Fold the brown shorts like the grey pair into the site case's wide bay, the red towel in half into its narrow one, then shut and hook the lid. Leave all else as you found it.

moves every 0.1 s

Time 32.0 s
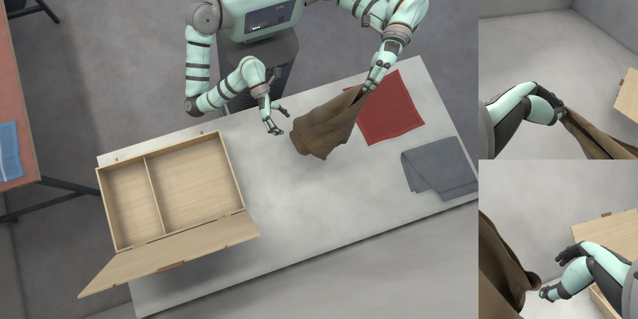C578 R540748334578548459461486409054t513506605i518573605m504573605e462783364 L581679333473571435527571565000t516459602i519454606m506459603e630724407

hold
hold
hold
hold
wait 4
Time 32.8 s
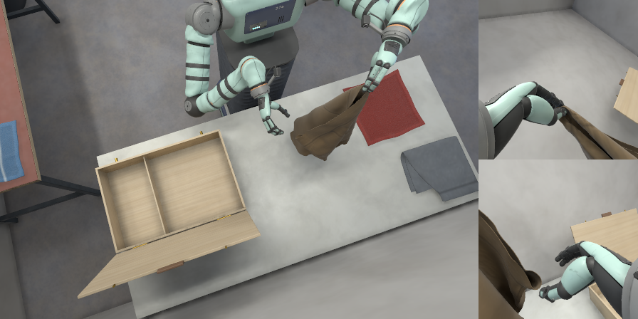C578 R540749334578548459461486409054t513506605i518573605m504573605e462783364 L581679333473571435527571565000t516459602i519454606m506459603e630724407

hold
hold
hold
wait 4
R504501500e505503501
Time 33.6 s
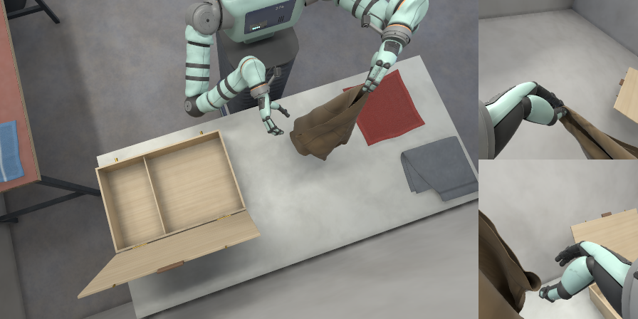C578 R540749334578548459461486409054t513506605i518573605m504573605e462783364 L581679333473571435527571565000t516459602i519454606m506459603e630724407

R510504497e510507503
R515507494e513508504
R519509492e511505503
R521511492e509501500
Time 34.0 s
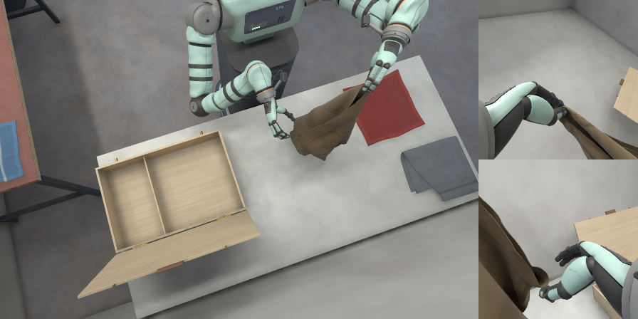C578 R545751331578548459461486409054t513506605i518573605m504573605e467786365 L581679333473571435527571565000t516459602i519454606m506459603e629724407

R520511492e507498498
R520510492
R519509492
R515508494
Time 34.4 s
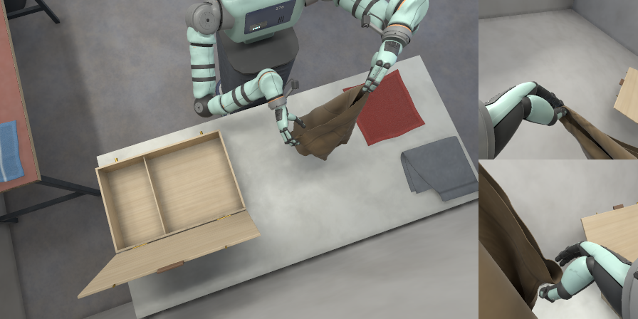C578 R555757326578548459461486409054t513506605i518573605m504573605e471786365 L581679333473571435527571565000t516459602i519454606m506459603e629724407

R511505496
R505501498
R501499501
hold
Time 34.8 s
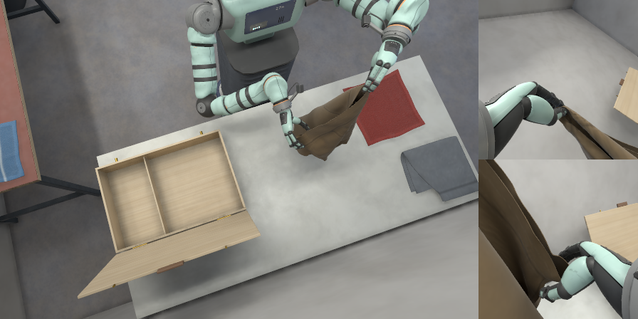C578 R559759325578548459461486409054t513506605i518573605m504573605e473785364 L581679333473571435527571565000t516459602i519454606m506459603e629724407

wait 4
R498498500
hold
hold
R499499502
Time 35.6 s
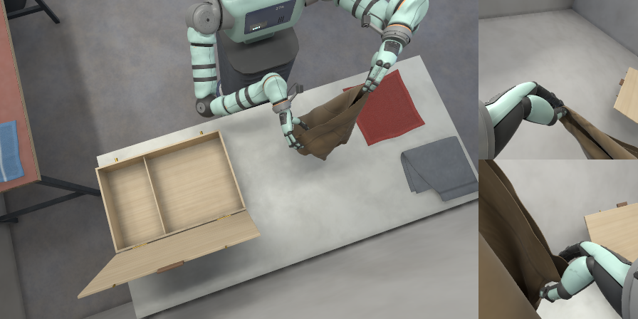C578 R558759324578548459461486409054t513506605i518573605m504573605e473785364 L581679333473571435527571565000t516459602i519454606m506459603e629724407

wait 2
Rt500503500i500499500m500499500
Rt500508500i500496500m500498500
Rt500504500m500496500
Rt501512499i500492500m500495500
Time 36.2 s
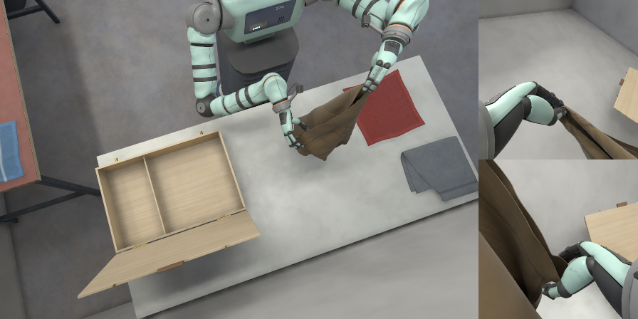C578 R558759324578548459461486409046t513511605i518569605m504570605e473785364 L581679333473571435527571565000t516459602i519454606m506459603e629724407

Rt500499500i500498500m500498500
hold
Rt499499500i500499500m500499500
Rt500507499i500495499m500498499
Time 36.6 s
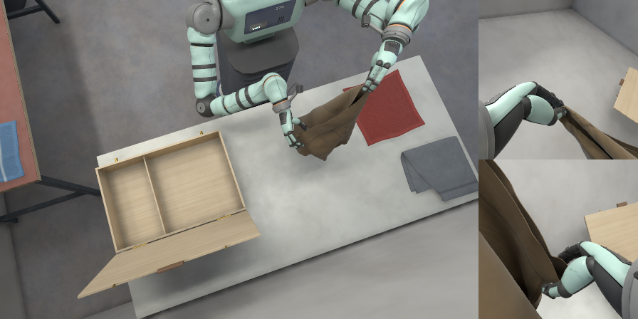C578 R558759324578548459461486409042t513513604i518566605m504568605e473785364 L581679333473571435527571565000t516459602i519454606m506459603e629724407

Rt500501500i500498500m500498500
Rt500506500i500496500m500497500
Rt501514497i500490498m500494499
Rt500501500i500498500m500496500
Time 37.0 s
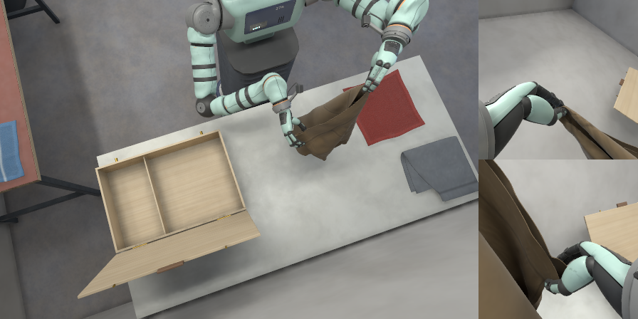C578 R558759324578548459461486409025t513523603i518558604m504563605e473785364 L581679333473571435527571565000t516459602i519454606m506459603e629724407

hold
hold
Rt500498500i500501500
Rt501511498i500493499m500497499
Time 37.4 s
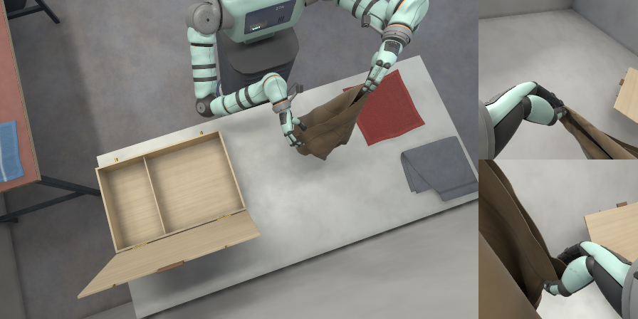C578 R558759324578548459461486409031t513518604i518561605m504562605e473785364 L581679333473571435527571565000t516459602i519454606m506459603e629724407

Rt502524493i499485496m500493498
Rt503532487i499479493m500489497
Rt504530485i499479491m500487496
Rt502518491i500486494
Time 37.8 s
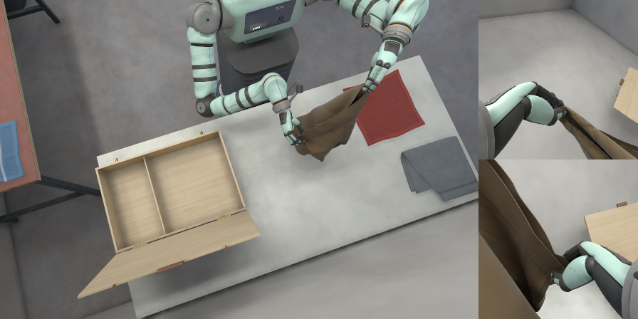C578 R558759324578548459461486409001t513537599i515549602m504552602e473785364 L581679333473571435527571565000t516459602i519454606m506459603e629724407

Rt504521489i501482493m500493498
Rm500494499
Rt503524486i499478491m500492498
Rt503523486m501491497
